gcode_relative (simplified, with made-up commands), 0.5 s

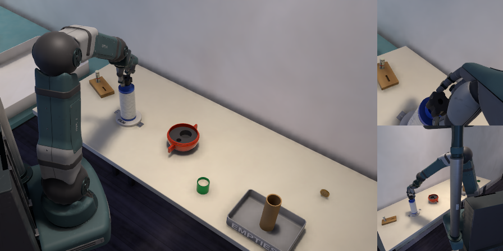R 356 429 192, -15 20 -97, 83 56 -1, 25, tips 0 20 121, 18 75 125, 7 45 63. Base. Camera 29 -733 1050, 34 66 -67, 91 -42 4

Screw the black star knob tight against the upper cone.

G91 G1 X4.4 Y-3.7 Z15.2 A-1.1 B-1.0 C1.5 S42.7
M100 (thumb) 7.8 -14.6 1.9
M100 (index) -1.3 15.9 0.6
M100 (middle) 0.0 -1.5 5.6
